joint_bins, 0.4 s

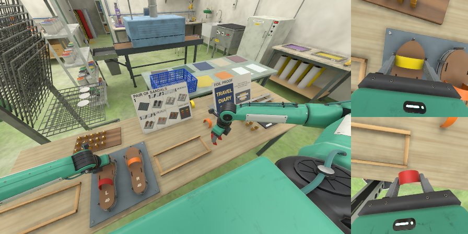R joints 65 83 -88 126 74 -73 25, 396 -411 941, 0 0 -100, 34 -94 0, 54. L joints 73 51 -107 114 -136 63 -99, 530 236 860, 35 1 -94, 3 -100 0, 78. Torso joints 731. Base. Head -23 46. Camera 127 -33 1523, 64 -27 -72, -39 -92 0

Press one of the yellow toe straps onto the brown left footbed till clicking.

128 127 128 127 128 127 128 105 125 126 127 124 126 125 128 162 128 128 128 128 128 128
